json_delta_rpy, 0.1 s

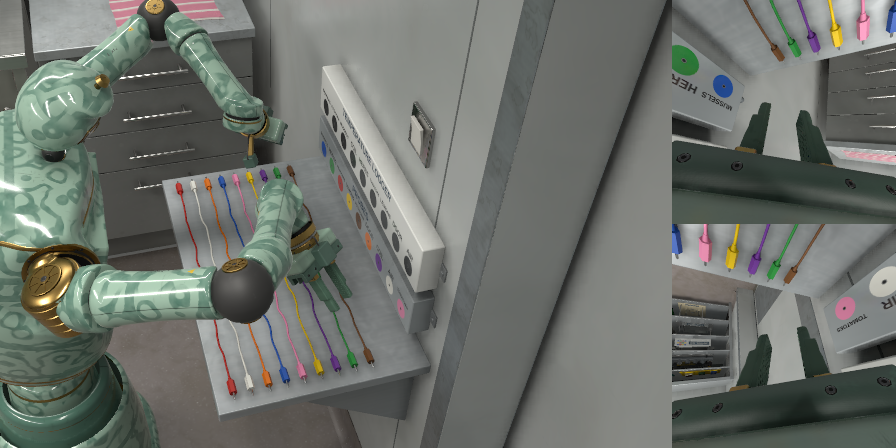R 564 -240 154, 42 -52 -75, 78 63 0, 31. L 557 266 151, 41 53 -75, -80 61 0, 31. Base. Camera 220 -1159 1269, 24 68 -69, 96 -29 5

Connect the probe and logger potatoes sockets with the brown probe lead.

{"right": {"position": {"x": 6.0, "y": -5.2, "z": -10.2}, "rotation": {"roll": -0.4, "pitch": -0.3, "yaw": -4.6}, "grip": 0.24}, "left": {"position": {"x": 4.8, "y": 4.8, "z": -10.1}, "rotation": {"roll": 0.1, "pitch": -0.1, "yaw": 4.0}, "grip": 0.24}}
